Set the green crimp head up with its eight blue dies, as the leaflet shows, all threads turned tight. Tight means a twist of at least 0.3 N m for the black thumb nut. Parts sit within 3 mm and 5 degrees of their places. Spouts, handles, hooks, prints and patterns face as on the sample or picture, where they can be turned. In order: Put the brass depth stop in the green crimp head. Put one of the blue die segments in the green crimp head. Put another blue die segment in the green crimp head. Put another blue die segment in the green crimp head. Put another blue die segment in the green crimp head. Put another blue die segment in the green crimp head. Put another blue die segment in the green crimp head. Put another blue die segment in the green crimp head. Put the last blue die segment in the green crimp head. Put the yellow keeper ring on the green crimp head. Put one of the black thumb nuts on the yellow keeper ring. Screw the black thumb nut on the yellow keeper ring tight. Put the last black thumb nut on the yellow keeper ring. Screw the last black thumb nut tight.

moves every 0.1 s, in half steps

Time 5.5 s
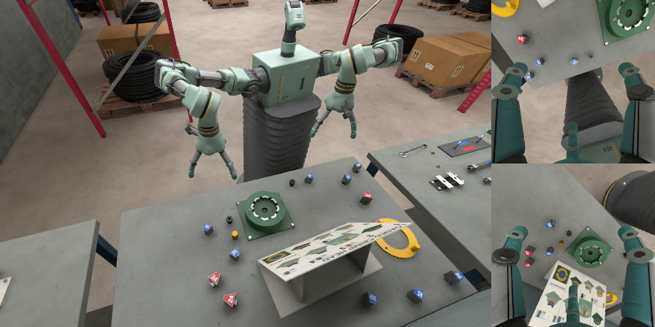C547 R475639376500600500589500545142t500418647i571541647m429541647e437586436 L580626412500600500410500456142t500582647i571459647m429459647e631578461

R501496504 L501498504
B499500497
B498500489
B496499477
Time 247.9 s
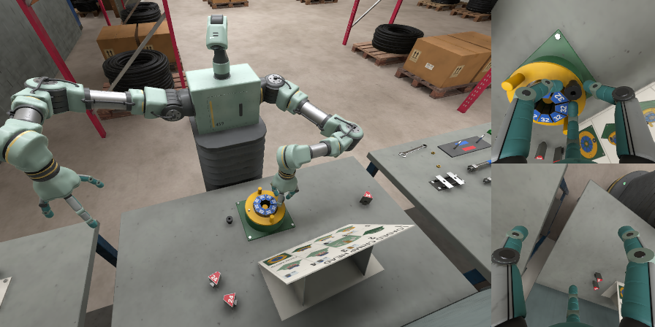C547 R382639337500600500596500530142t500418647i571541647m429541647e354586402 L538689378500600500596500526037t500527646i523487647m477487646e599637414

L502502502500386500500
L502500502500430500500
hold
hold
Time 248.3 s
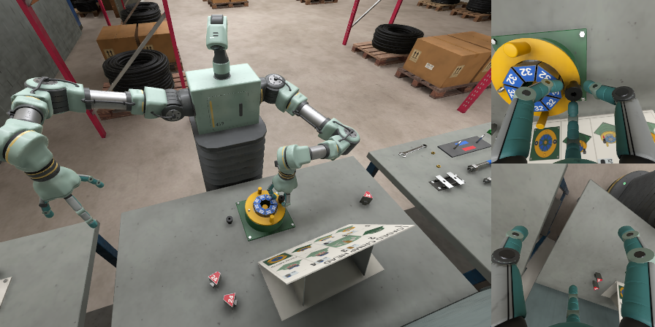C547 R382639337500600500596500530142t500418647i571541647m429541647e354586402 L539689378500600500573500569037t500527646i523487647m477487646e598642414

hold
hold
Lt500496500i496502500m503502500
Lt500495500i495503500m504502500
hold
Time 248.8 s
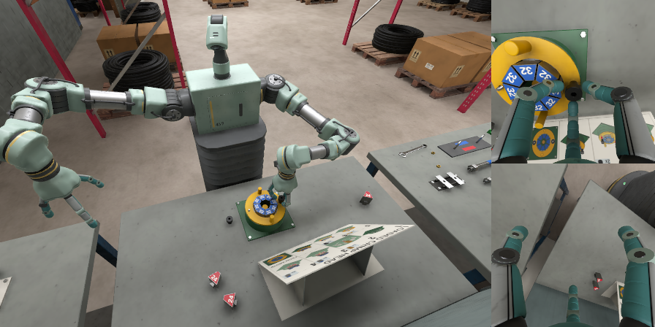C547 R382639337500600500596500530142t500418647i571541647m429541647e354586402 L538689378500600500572500570032t500524647i521488647m479488646e598642414

Lt500495500i495503500m504502500
Lt500500501i495503500m504502500
Lt500501500i495503500m504502500
Li500500499m504503500
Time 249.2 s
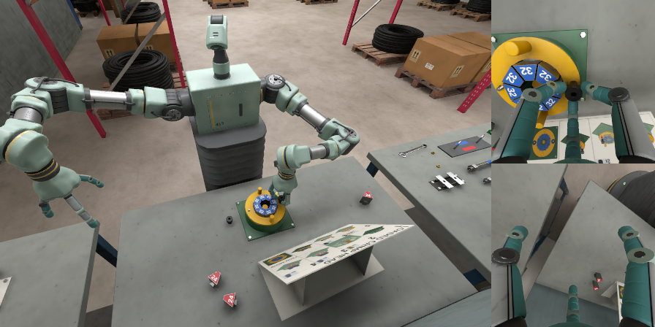C547 R382639337500600500596500530142t500418647i571541647m429541647e354586402 L538689378500600500572500570026t500523647i517490648m483490647e598642414

Lt500492497i492505496m506504497
Lt500485494i484509491m514508492
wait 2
Lt500488495i485510492
Lm512508493
hold
L502496502500508500500
L502498502500544500500
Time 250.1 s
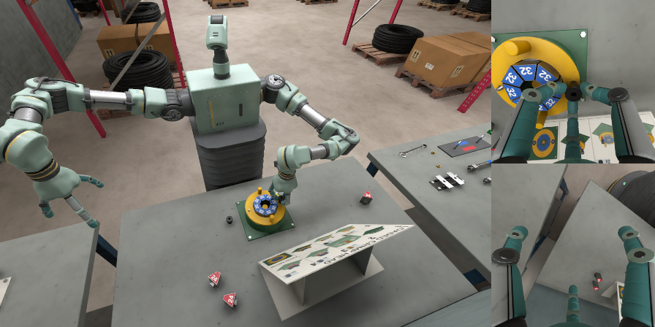C547 R382639337500600500596500530142t500418647i571541647m429541647e354586402 L538689378500600500572500569023t500521646i516490647m484490646e598642414

L502498502500586500500
L502498502500622500500
L502498502500640502500
L502498502500648502500t500487494i484511491m514507492
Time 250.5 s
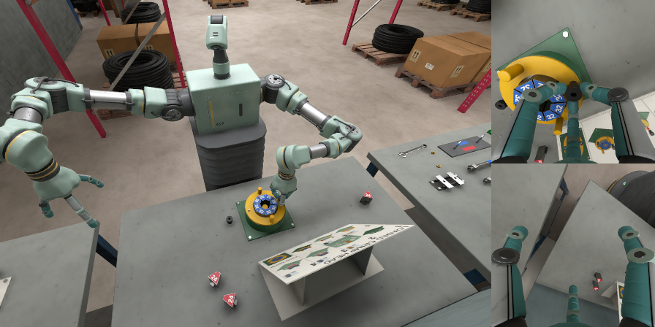C547 R382639337500600500596500530142t500418647i571541647m429541647e354586402 L538689378500600500596500526023t500520646i516490647m484491646e598637413

L502498502500650502500t500486494i482512490m516508491
L502498502500652502500t500484493i480513488m518509490
L502498500500652502500i480514487m519510489
L502498500500652502500
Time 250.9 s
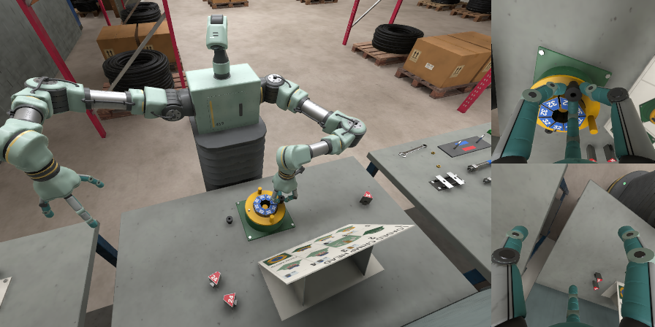C547 R382639337500600500596500530142t500418647i571541647m429541647e354586402 L538690378500600500587500451022t500520646i516489647m484491646e599631413

L502498500500652500500i480515487
L502498500498652500500
L502498500498654502500
L502498500500654502500
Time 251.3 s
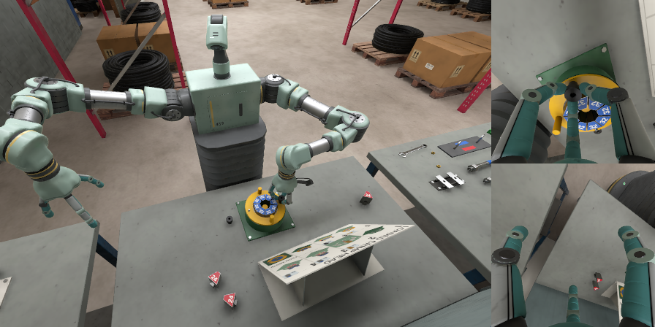C547 R382639337500600500596500530142t500418647i571541647m429541647e354586402 L538690378500600500528500404022t500519646i516489647m484490646e600624412

L502498500500654502500
L500498500500652500500
L500498500500652500500
L500498500500652500500
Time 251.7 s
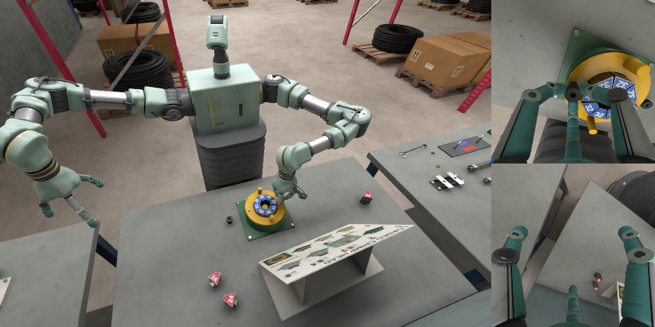C547 R382639337500600500596500530142t500418647i571541647m429541647e354586402 L539690378500600500461500408022t500519646i515489646m484490646e599618411

L500498500500654502500
L500498500500654502500t500485493m520509489
L500498500500654502500
L500498500500652502500
